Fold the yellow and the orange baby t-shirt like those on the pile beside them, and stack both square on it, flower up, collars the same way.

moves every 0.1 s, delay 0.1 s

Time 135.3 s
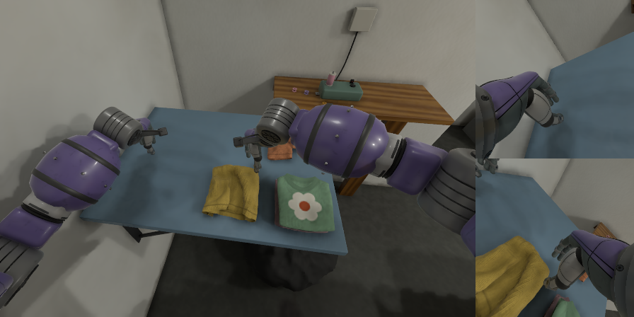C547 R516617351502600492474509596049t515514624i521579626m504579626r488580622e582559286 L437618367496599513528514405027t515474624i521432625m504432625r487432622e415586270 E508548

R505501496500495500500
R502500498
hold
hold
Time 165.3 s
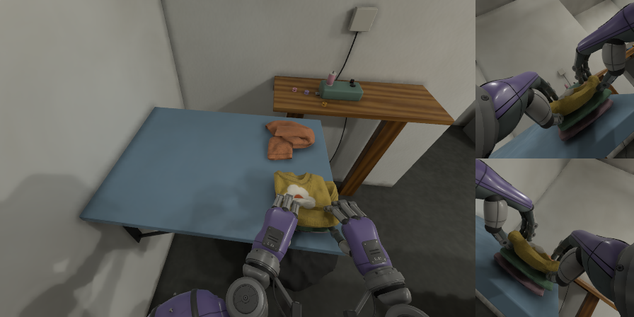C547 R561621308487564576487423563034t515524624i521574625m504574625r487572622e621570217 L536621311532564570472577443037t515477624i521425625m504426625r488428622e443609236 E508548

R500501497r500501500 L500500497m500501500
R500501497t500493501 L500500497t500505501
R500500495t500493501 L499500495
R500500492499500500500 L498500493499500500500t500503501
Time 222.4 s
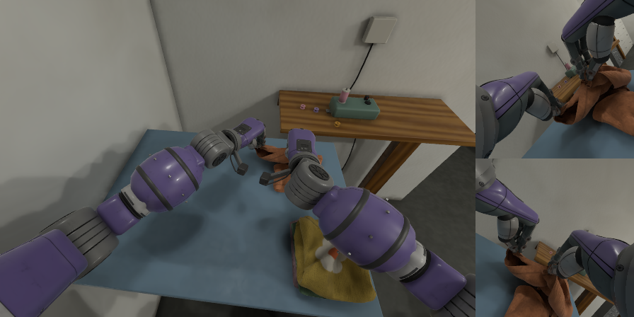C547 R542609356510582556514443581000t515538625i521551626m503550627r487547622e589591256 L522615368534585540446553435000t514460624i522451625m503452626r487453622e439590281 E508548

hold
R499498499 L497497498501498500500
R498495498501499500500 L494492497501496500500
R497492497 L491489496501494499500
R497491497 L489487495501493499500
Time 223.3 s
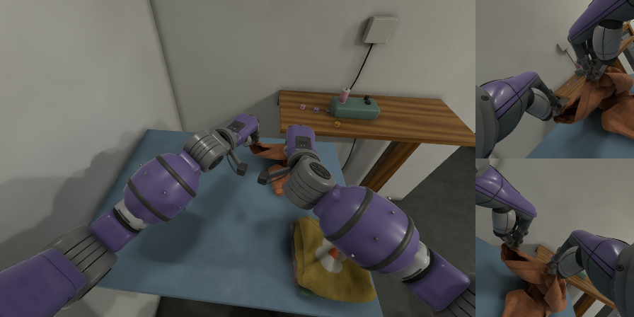C547 R540604354509581558512441580000t515538625i521551626m503550627r487547622e589591256 L515607365528584547457555428000t514460624i522451625m503452626r487453622e439597273 E508548

R493487496501498500500 L482483491502491499500e495506488
R494487496501498500500 L481483491502492499500t508459475
R494487496501497500500 L481484491502493499500
R494488496e504495503 L481485491502494500500
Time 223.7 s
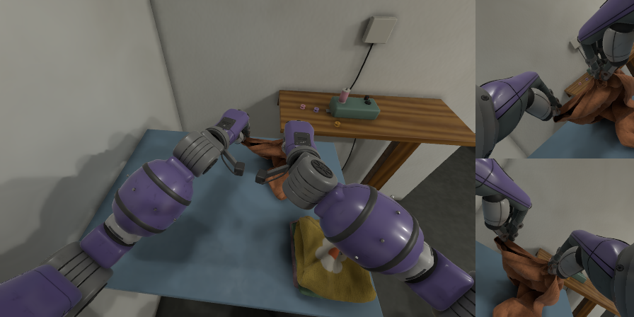C547 R537598352507580559510440580000t515538625i521551626m503550627r487547622e589590257 L507600361523582552467557425000t514460624i522451625m503452626r487453622e437599268 E508548

R494488496501498500500e503495504 L481485492503494500500
R495489496501498500500 L483487493502494499500
R496491496501498500500 L484489493502495499500
R496491497501498499500 L485489493502495500500
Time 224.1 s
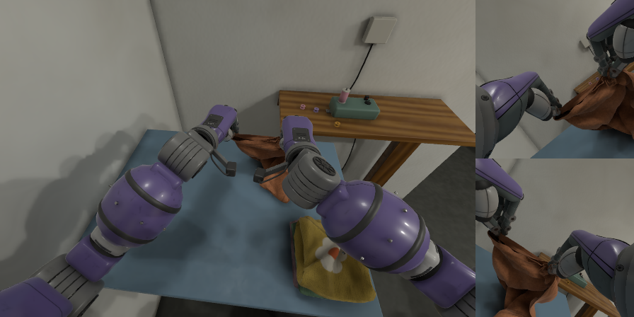C547 R534593350505579561507439579000t516539625i521551626m503550627r487547622e590589258 L500594358520580557474560424000t514460624i522451625m503452626r487453622e434600264 E508548

R497492498t506545473 L487492494501496500500
R498494499501499500500 L490493496501497500500
R500497500 L493496498
hold
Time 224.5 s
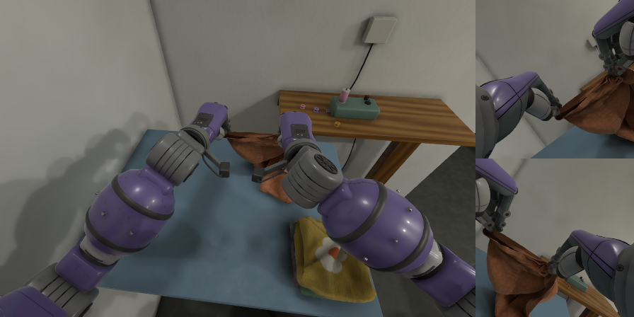C547 R533590349503579562505438578000t516539625i521551626m503550627r487547622e590588258 L495590356517579559478562424000t514460624i522451625m503452626r487453622e433601261 E508548

hold
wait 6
Rt504532484i498483492m501493495r499507501 L501500500
Rt501503497i500508500m501512499r499518501 L502500500
Rt499477500i500527500m500530500r498531500 L502500500
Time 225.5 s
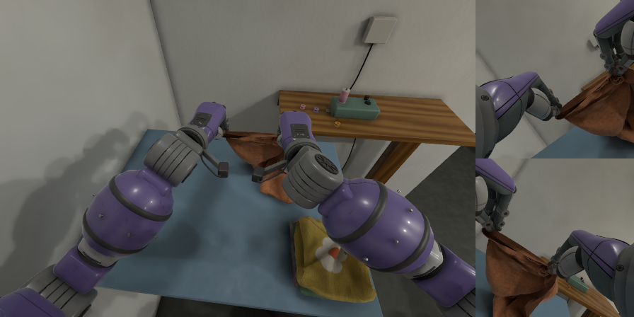C547 R532590349503579562505438578000t515539625i521551626m503551627r487550622e590588258 L496590356517579559478562424000t514460624i522451625m503452626r487453622e433601262 E508548

Rt500470500i500527500m501532500r501524500 L502501500
Rt500470500i499525498m501520498r502513499 L504501500500500500500
Rt500487499i500511499m501507498r502508499 L504500500
Rt500498500i500504500
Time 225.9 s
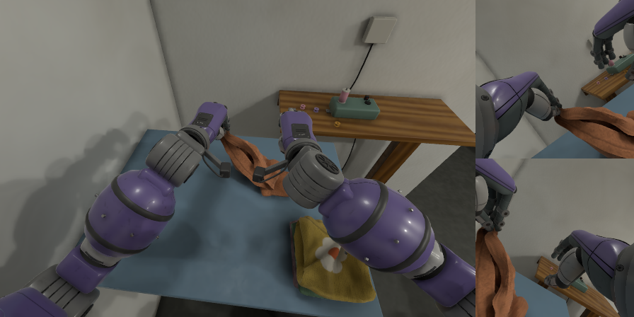C547 R533590349504579562506438578055t515511624i521581625m504582625r487577622e590588258 L496590356517579559478562424000t514460624i522451625m503452626r487453622e434601262 E508548

R501500498 L501496500
R502500497499500500500i500499500 L500492499501500500500
R504499496 L499488499502500499500
R506499495499499500500 L498486499502500499500
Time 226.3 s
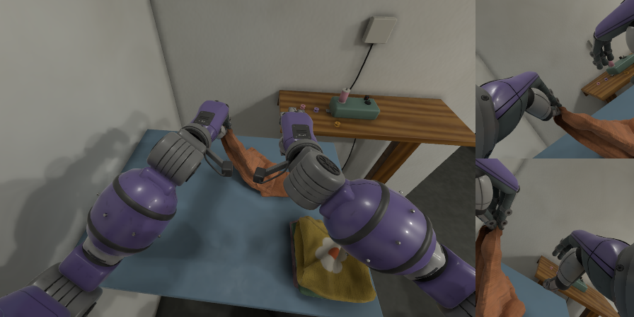C547 R534590349504579561506439579055t515512625i521582626m504582625r488582622e591588258 L497588355517578560478562425000t514460624i522451625m503452626r487453622e434601262 E508548

R507500494 L498484499503500499500
R507500493499499500500 L499482499503500499500
R506500492499499500500 L499480499503500499500
R507500492 L498480499503500499500
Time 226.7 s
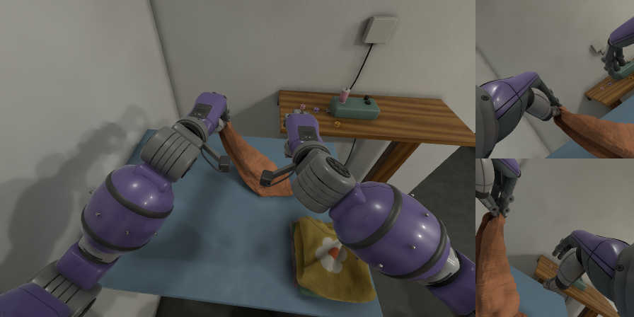C547 R536590346503580560504440580055t515512625i521582625m504582625r488582622e595587255 L496581355518576563479566427000t514460624i522451625m503452626r487453622e434600264 E508548

R507501493499499500500 L498481498503500499500
R507500493 L498481499503500499500
R506500494499499500500 L498482499503500500500
R505500495 L498485499502500500500
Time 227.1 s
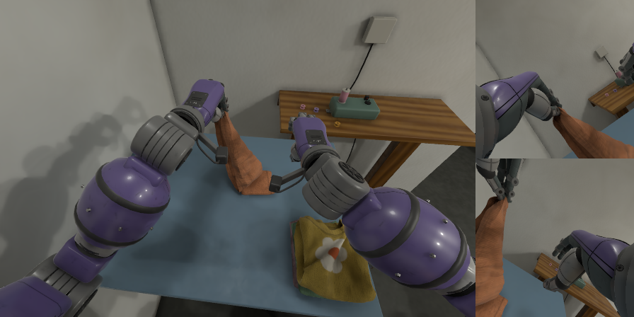C547 R539590343502580559504440580055t515512625i521582625m504582625r488582622e598586252 L495573355519572566480569430000t514460624i522451625m503452626r487453622e434598267 E508548

R504500496 L499488499502500499500
R504500496 L499490499
hold
L500498500
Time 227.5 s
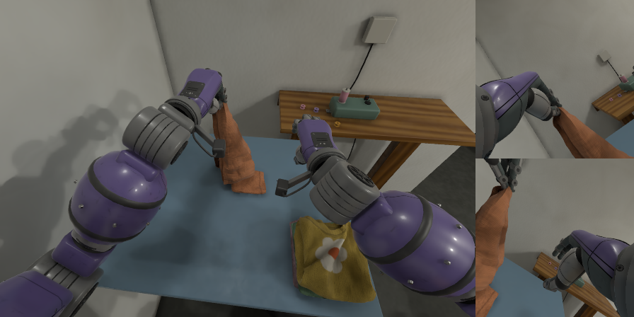C547 R541590341502581559503441581055t515512625i521582625m504582625r488582622e600586251 L495568354520571568481571432000t514460624i522451625m503452626r487453622e434598268 E508548

hold
hold
hold
hold
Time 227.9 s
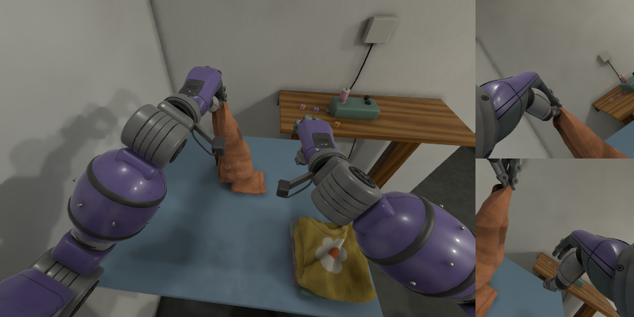C547 R541590341502581559503441581055t515512625i521582625m504582625r488582622e600586251 L495568354520571568481570432000t514460624i522451625m503452626r487453622e434598268 E508548

hold
hold
hold
hold
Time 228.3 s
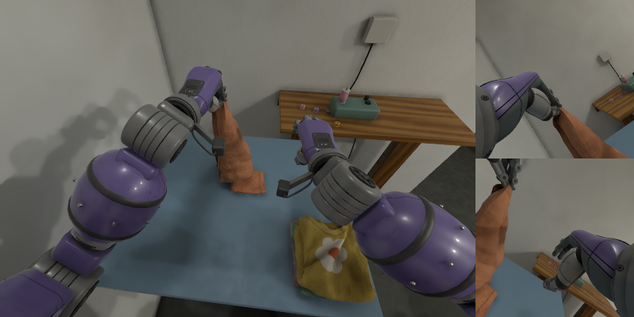C547 R541590341502581559503441581055t515512625i521582625m504582625r488582622e600586251 L495568354520571568481570432000t514460624i522451625m503452626r487453622e434598268 E508548

R499499499500499500500 L499495500501498500500
R497498498500498500500 L498491499502495500500
R497497498501497501500 L498487499503494500500e509500505
R496497498501497501500 L498486499503493500500e510500506
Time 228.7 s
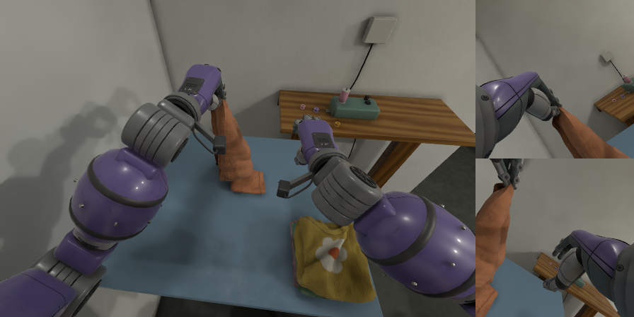C547 R540590341501581559502441581055t515512625i521582625m504582625r488582622e600585250 L494566354517570570484572432000t514460624i522451625m503452626r487453622e437598269 E508548

R496497497501497501500 L498484499504493500500
R495496497502497501500 L498483499504492499500
R495495496502497501500 L497481499504491499500
R495495496502496501500e505496500 L497480499504490500500
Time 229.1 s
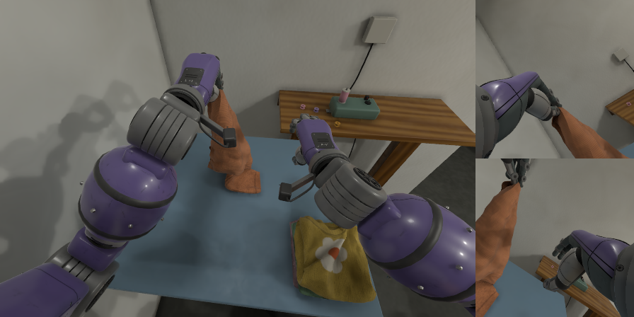C547 R538588339497579561499439579055t515512625i521582625m504582625r488582622e601585250 L493559354509566575491575435000t514460624i522451625m503452626r487453622e443598272 E508548

R494495497502496501500e505495500 L497478499504489500500
R493495497502496501500e504496500 L497477499505489500500
R493494496502495501500e503498499 L497476498505489500500e512490516
R493495495501495501500 L497477498505489500500e506486521
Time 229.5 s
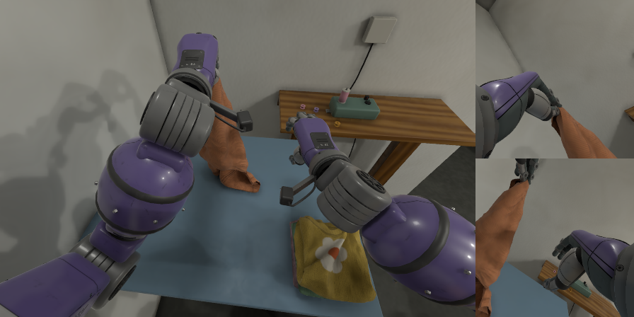C547 R535586338492577563496437577055t515512625i521582625m504582625r488582622e603584249 L491549354498561579501579439000t513460624i522451625m503452626r487453622e450596277 E508548

R493494496502495501500 L496474499505488500500e503481524
R493494496502495501500 L496474499505488501500e504480524
R493495496502496501500 L497475499504488501500e508481521
R493495496502496501500 L497476498504489501500e508480521
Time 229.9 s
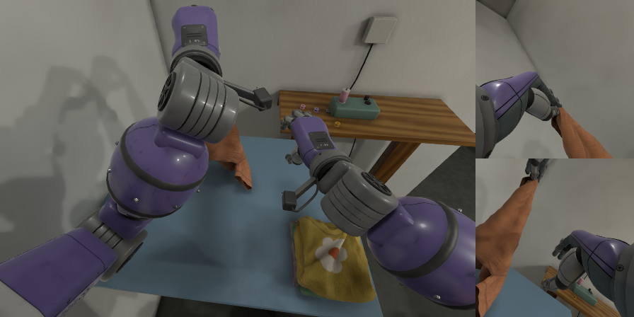C547 R532584336487576564491435575055t515512625i521582625m504582625r488582622e604583249 L489539353484555582510583446000t513460624i522451625m503452626r487453622e452588287 E508548

R493494496502495502500 L497475498504489502500e506478521
R494495496502495501500 L497477499504489502500e507480519
R494494496502496501500 L497476499504490501500
R494495496502496501500 L498478499504490501500
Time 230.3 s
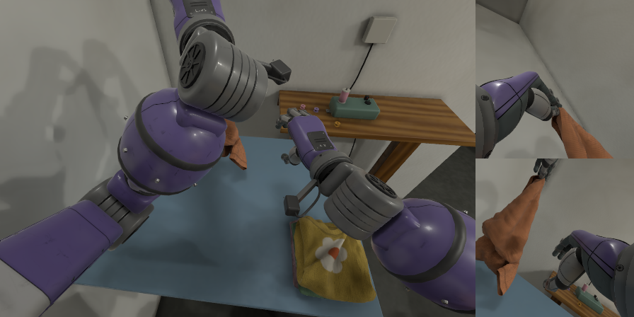C547 R529581335482573565487432572055t515512625i521582625m504582625r488582622e605582248 L487528353470550581516587453000t513459624i522451625m503452626r487453622e455580294 E508548

R494495497501496501500 L498479498504491501500
R495496497501497501500 L498481499503492502500
R495496498502497501500 L498483499503493501500
R496497498502497501500 L498485499503493501500
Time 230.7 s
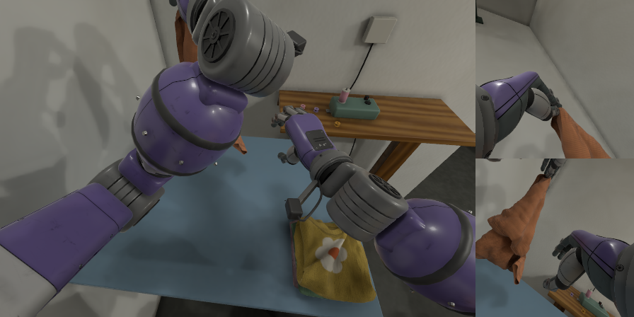C547 R527579333477572566485431570055t515512625i521582625m504582625r488582622e605582248 L486520352459545579520589459000t513459624i522451625m503452626r487453622e460574298 E508548

R497497498 L499486499502494501500e510493504
R497498498500498501500 L499489499502495501500
R498498499 L499494499
hold
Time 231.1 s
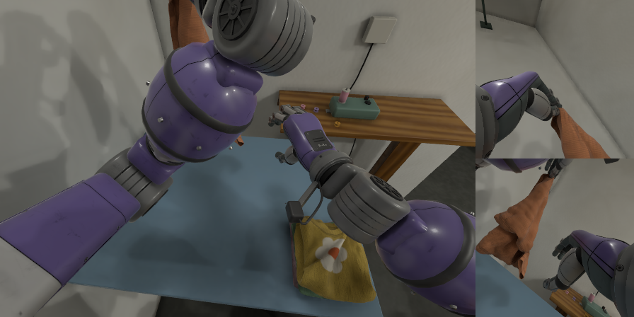C547 R525578332475571566483429569055t515512625i521582625m504582625r488582622e606582248 L485515352453543577522590464000t513459624i522452625m503452626r487453622e463572299 E508548

hold
hold
hold
hold
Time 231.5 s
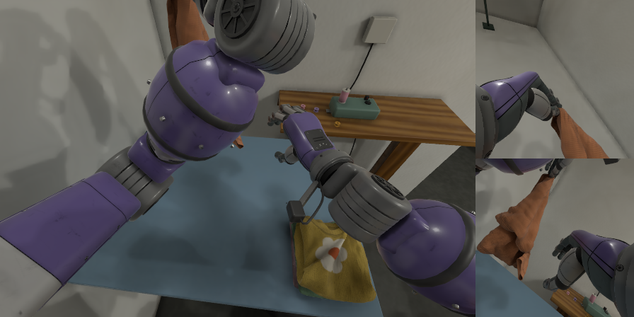C547 R525578332474571566483429569055t515512625i521582625m504582625r488582622e606581248 L485514351452542577522591464000t513459624i522451625m503452626r487453622e463572299 E508548

L499500501
hold
hold
hold
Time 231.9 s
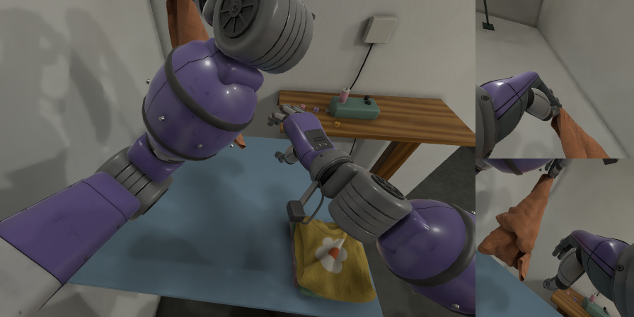C547 R525578332474571566483429569055t515512625i521582625m504582625r488582622e606581248 L485514352452542577522591464000t513459624i522451625m503452626r487453622e463572299 E508548

hold
hold
hold
hold
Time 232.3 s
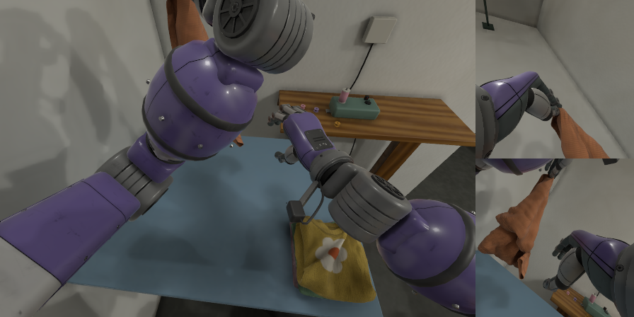C547 R525578332474571566483429569055t515512625i521582625m504582625r488582622e606581248 L485514352452542577522591464000t513459624i522451625m503452626r487453622e463572299 E508548

hold
hold
hold
hold
